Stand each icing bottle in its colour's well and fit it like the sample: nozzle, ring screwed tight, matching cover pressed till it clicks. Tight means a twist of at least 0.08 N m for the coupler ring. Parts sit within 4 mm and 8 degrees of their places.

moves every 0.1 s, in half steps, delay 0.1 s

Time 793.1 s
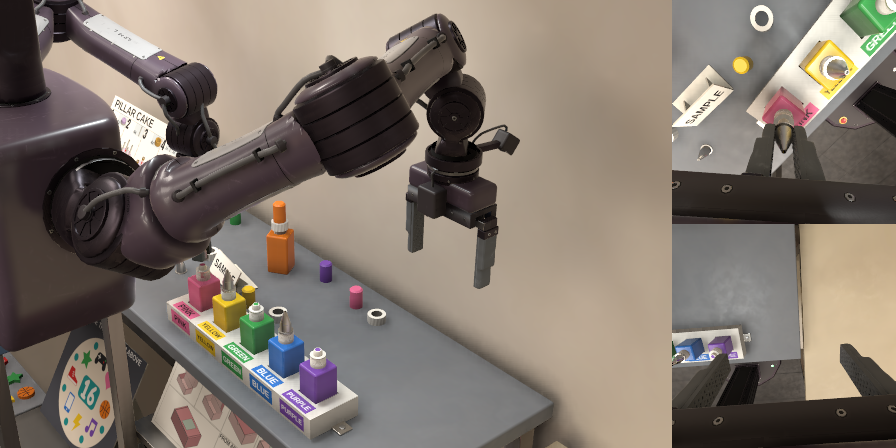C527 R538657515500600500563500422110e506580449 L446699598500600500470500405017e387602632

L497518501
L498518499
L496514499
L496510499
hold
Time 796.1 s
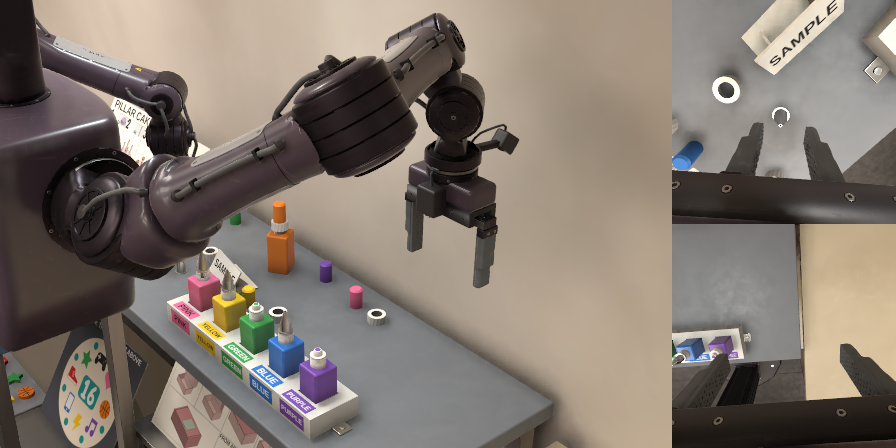C527 R538657515500600500563500422110e506580449 L429717641500600500470500405040e363613634

hold
hold
hold
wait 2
L501498496
hold
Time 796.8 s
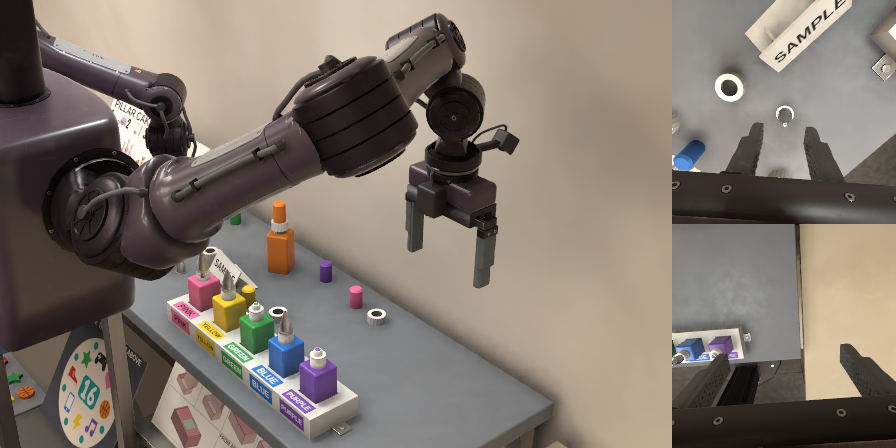C527 R538657515500600500563500422110e506580449 L429718641501600500470500405040e363614634

hold
hold
L497520497e512520502
L497542497e514536503
L496552499
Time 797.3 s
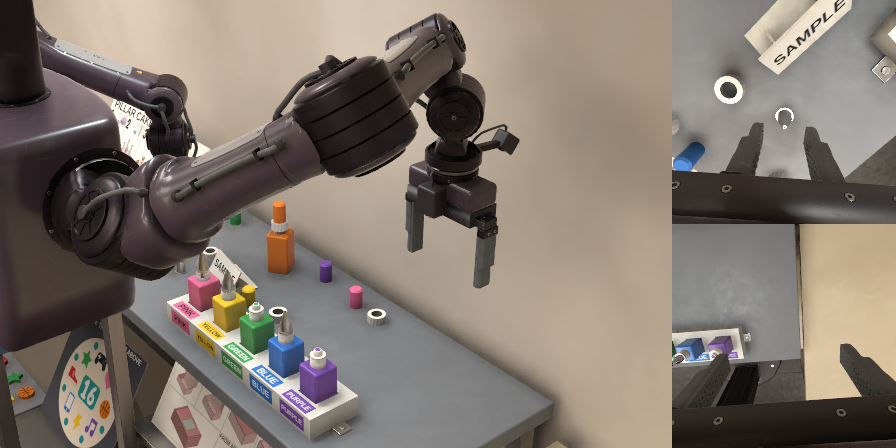C527 R538657515500600500563500422110e506579449 L429719641500600500470500405040e364615634

L500548500500502500473
L499530497
L499512497
L498502499
hold
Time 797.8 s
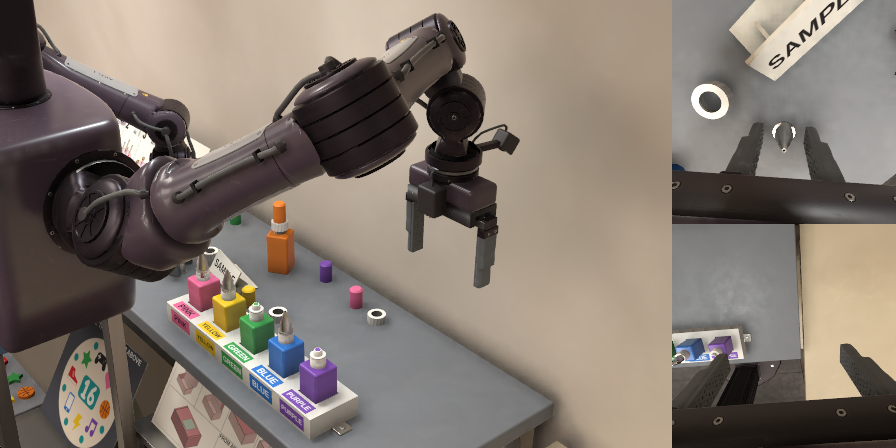C527 R538657515500600500563500422110e505580449 L429730641500600500469500405035e367620635

hold
hold
hold
hold
L499472497
L499444497
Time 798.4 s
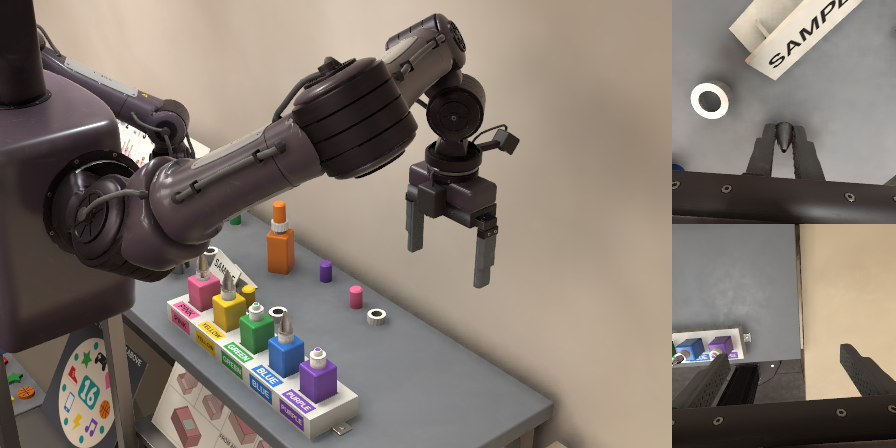C527 R538657515500600500563500422110e505580449 L429729641500600500469500405017e367620634

L499434497
L499442497
L498464499
hold
hold
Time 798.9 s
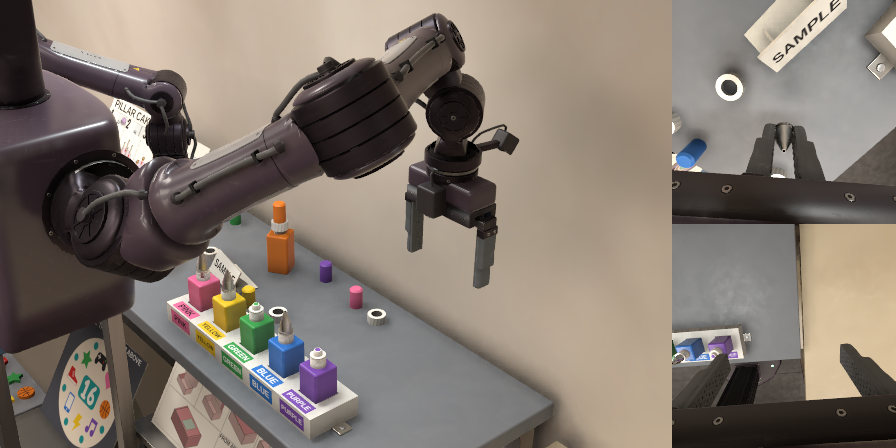C527 R538657515500600500563500422110e505580449 L429716641500600500469500405017e362616634

hold
L499482497
L500460494500498500500
L506432485
L513414471e503468499
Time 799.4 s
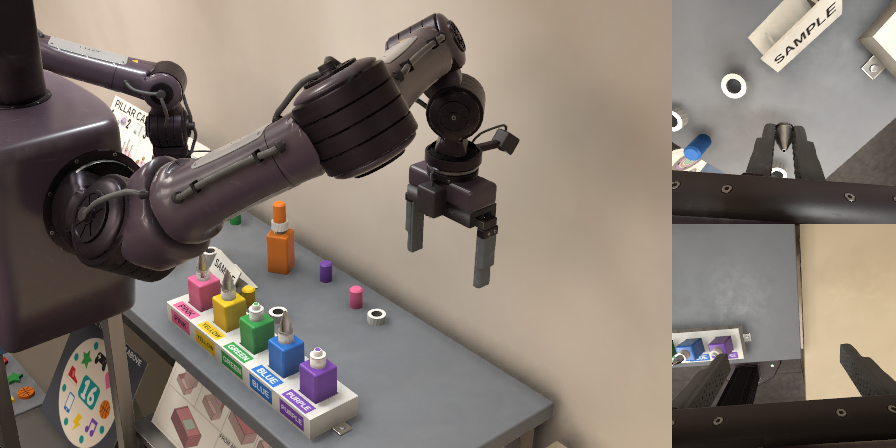C527 R538657515500600500563500422110e505580449 L430710640500600500470500405017e361615633

L533420440e532456501
L550440410e559446503
L558458396e577450501
L559468392e585450495
L560476390e594454488
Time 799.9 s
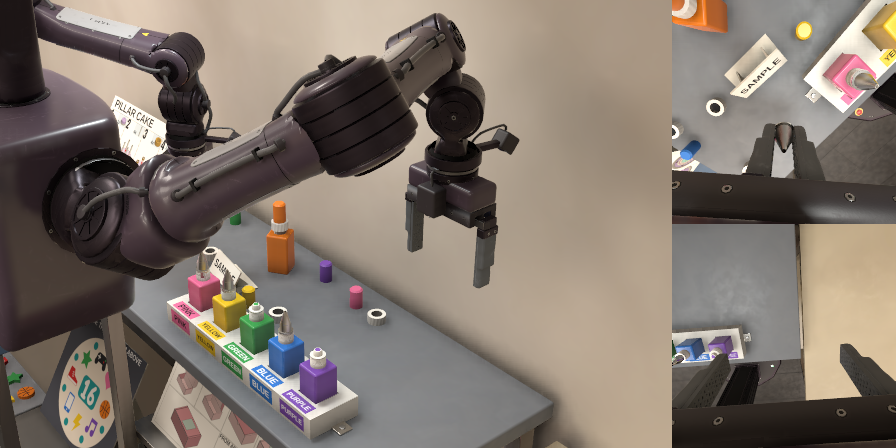C527 R538657515500600500563500422110e506579449 L441693620500600500470500405017e370604633

L560482390e601464482
L560488390
L560494390
L560500390
L560508390
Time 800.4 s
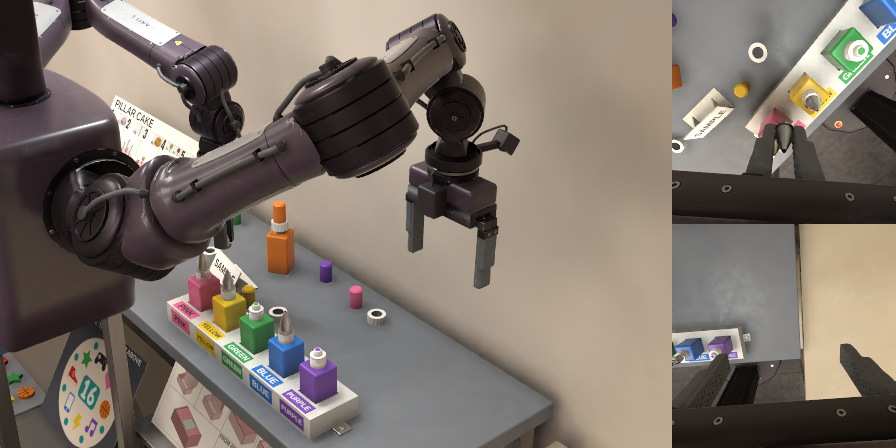C527 R538657515500600500563500422110e506580449 L459690589500600500470500405017e397595628

L555522399
L546532410e590518448
L530534443
L512530474
L500518494
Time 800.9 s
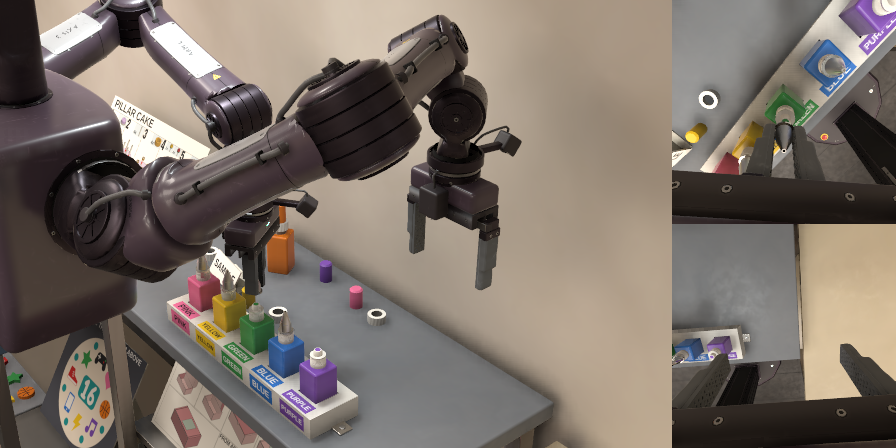C527 R539657515500600500563500422110e506580449 L471697567499600500470500405017e422599615

hold
L497500501
hold
L498500499
L496506500
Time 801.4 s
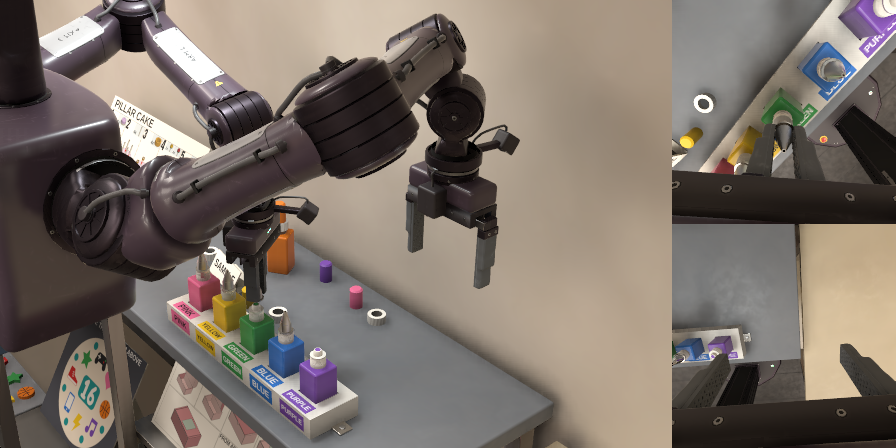C527 R538657515500600500563500422110e506580449 L472699566500600500470500405017e424601615

L495514502
L495518502
L497518503
L497514501
L498508499
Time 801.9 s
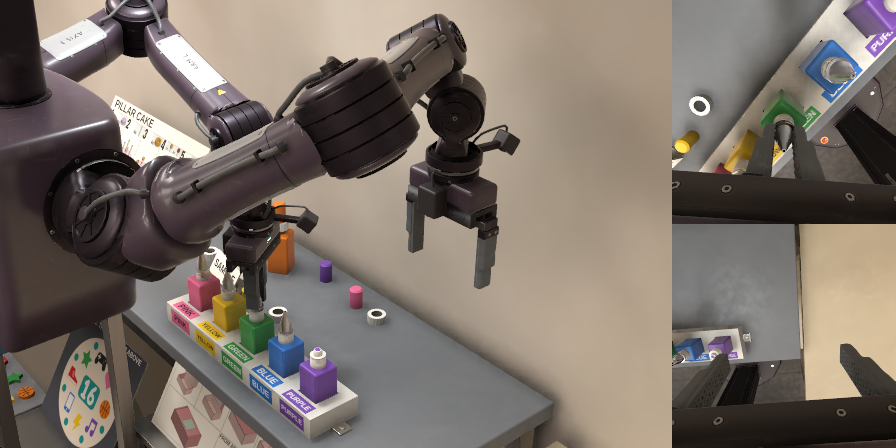C527 R538657515500600500563500422110e506580449 L471703567500600500470500405017e424603615

hold
L496500499
hold
hold
L497500501500500500517
hold
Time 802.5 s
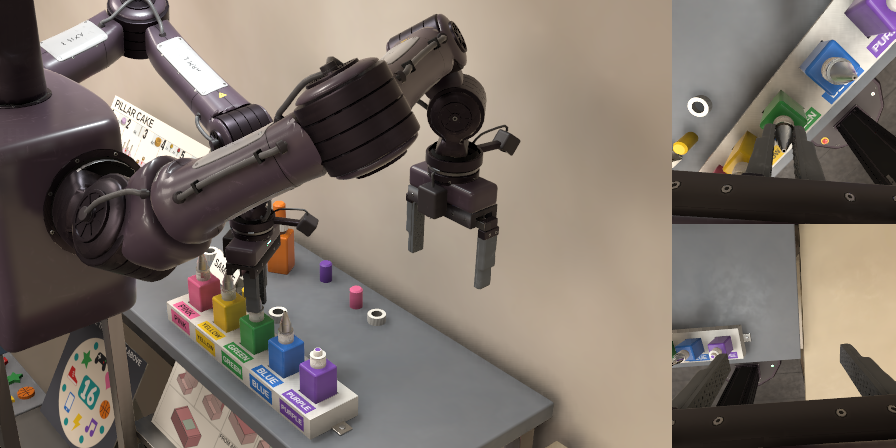C527 R538657515500600500563500422110e506580449 L471704567500600500470500405017e425603615

hold
hold
hold
hold
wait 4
L495498502
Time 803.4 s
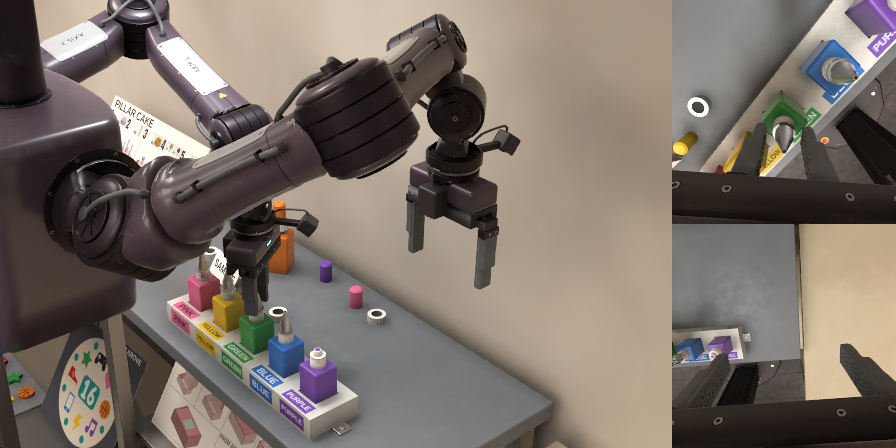C527 R538657515500600500563500422110e506580449 L471704567500600500470500405034e425603615

hold
L496500500
hold
hold
L497480501
L497460503500496500506
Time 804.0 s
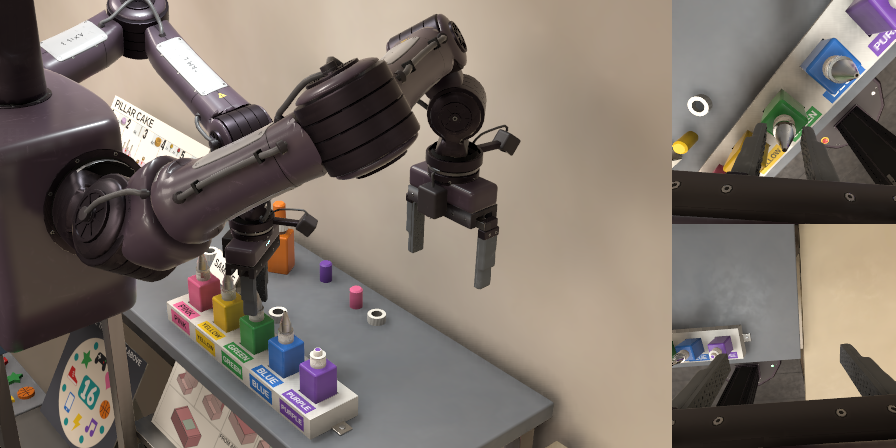C527 R538657515500600500563500422110e506580449 L471704567500600500470500405034e424603615

L498438512502476501500e484466503
L498426529501450503500e474448501
L499438555499426504500e461446507
L500458581499408504500e456466516
L501472594499400504500e457488523
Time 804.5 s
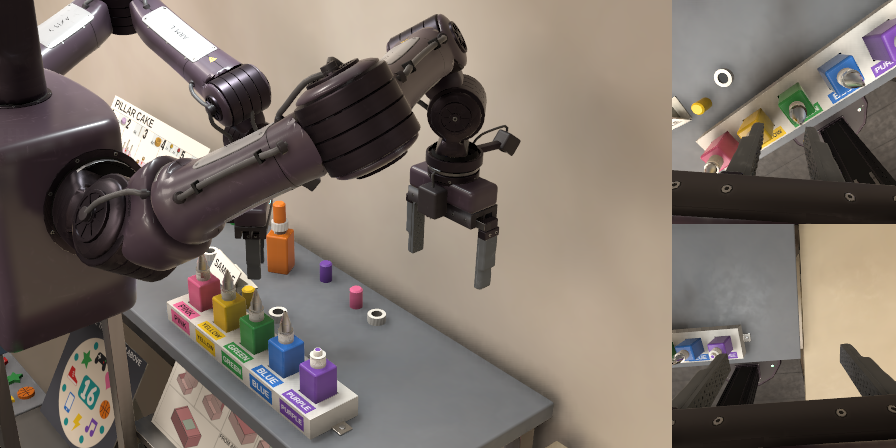C527 R538657515500600500563500422110e506580449 L471689574498600500505500400040e418593616

L501480596499398504500e463490518
L501486596499398504500e465500519
L501490594497398503500e468516522
L499494594497398501500e469524525
L501496596497400501500e475510516
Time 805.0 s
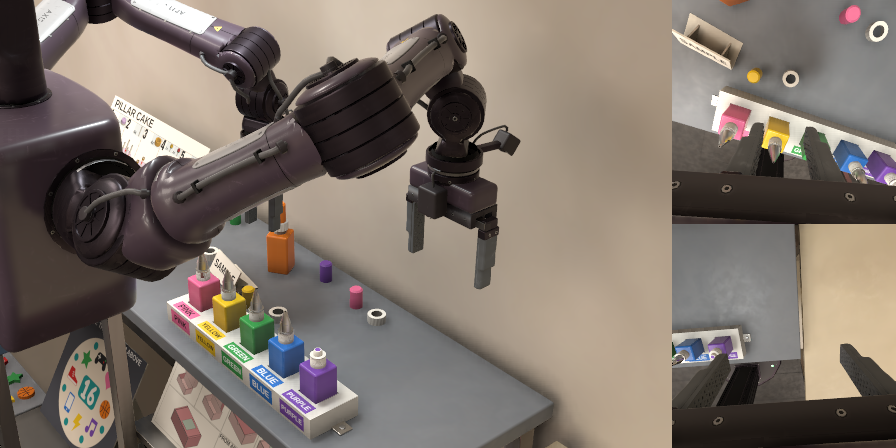C527 R539657515500600500563500422110e506580449 L473684600497600495586500448040e406592623

L500500598496400500500e479508511
L503500597496400499500e480518514
L501504594496398499500e483528517
L501504596497398497500e488530515
L501508596499400497500e491530512
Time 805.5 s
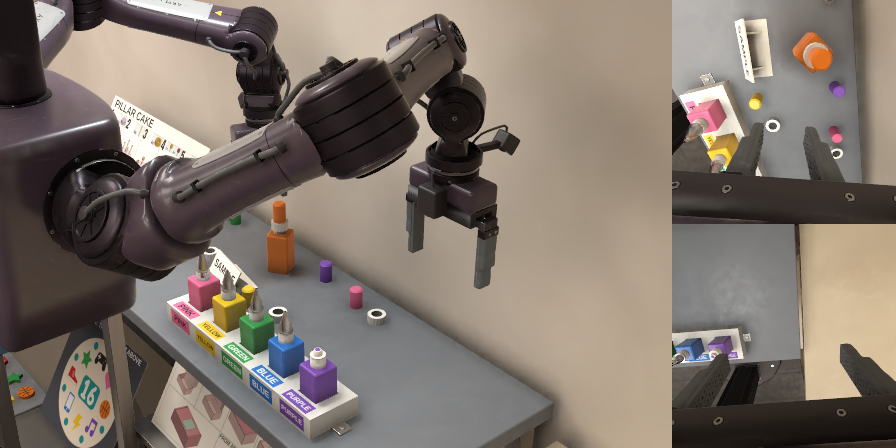C527 R538657515500600500563500422110e506580449 L474684627504599491591500542040e398596628

L501512594499400497500e497532509
L502516592500398496500e504532508
L502522592500398496500e509534505
L502532588500400494500e516536504
L501546577502400494500
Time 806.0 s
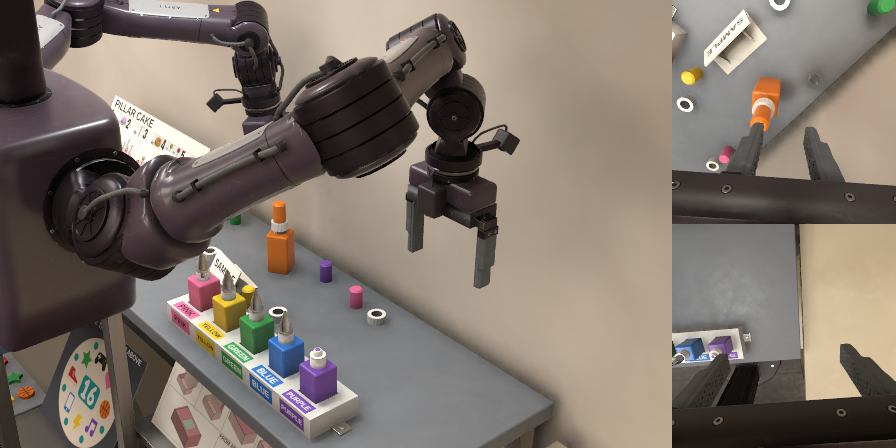C527 R538657515500600500563500422110e506580449 L475688654513599498516500599040e396605631

L502568548502398494500
L499586519504398495500
L497590503503404497500
L499582497504412495500
L500560496503434497500
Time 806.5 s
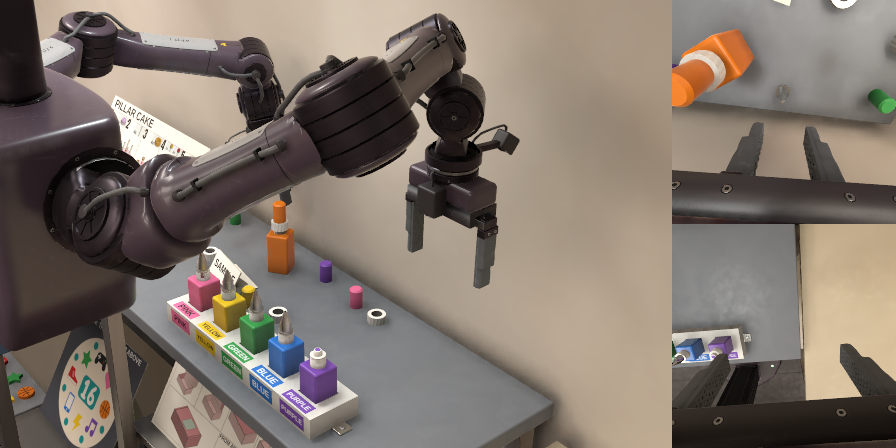C527 R538657515500600500563500422110e506580448 L475708666512598513428500570040e400619631

L497538497503458499500
L497516497503480499500
L497504497
hold
hold
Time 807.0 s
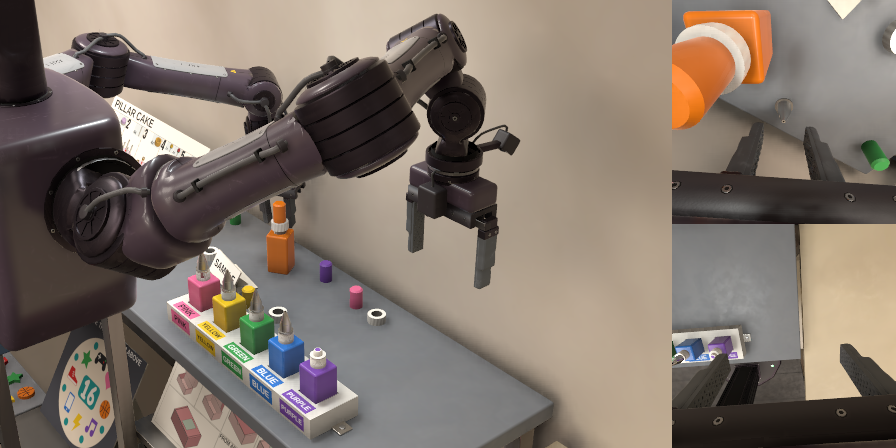C527 R538657515500600500563500422110e506580448 L475718665508598519408500540040e403626630

hold
hold
hold
L499498497
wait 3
L496520499
